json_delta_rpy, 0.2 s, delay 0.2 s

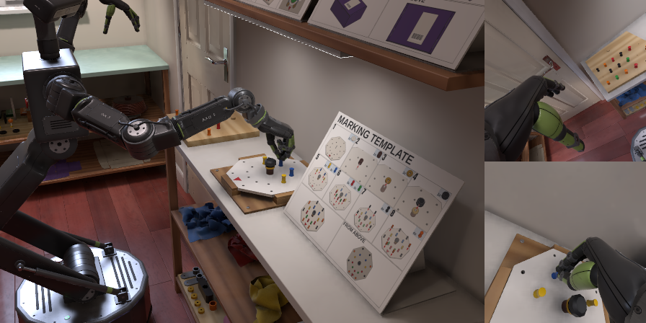R 605 -525 67, 9 -3 -100, 96 -25 10, 0, tips 16 43 124, 24 51 126, 7 52 126, -10 40 62, -21 39 56. L 284 178 343, 0 0 -100, -100 0 0, 96, tips 15 12 123, 21 -106 124, 4 -106 125, -13 -107 122, -28 -104 102. Base. Camera -25 -1737 685, 35 84 -42, 92 -38 0

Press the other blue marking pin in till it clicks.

{"right": {"position": {"x": -0.1, "y": 8.9, "z": 16.8}, "rotation": {"roll": -0.1, "pitch": 0.4, "yaw": 0.5}, "grip": 0.17, "thumb": {"thumb_x": -1.0, "thumb_y": -12.4, "thumb_z": 1.1}, "index": {"index_x": 1.9, "index_y": 13.1, "index_z": 0.0}, "middle": {"middle_x": 0.0, "middle_y": 13.9, "middle_z": 0.0}, "ring": {"ring_x": 0.1, "ring_y": -0.3, "ring_z": 2.2}, "little": {"little_x": 0.0, "little_y": -0.4, "little_z": 1.4}}, "left": {"position": {"x": 3.0, "y": -2.5, "z": -0.4}, "rotation": {"roll": 0.1, "pitch": 0.1, "yaw": 0.0}}}
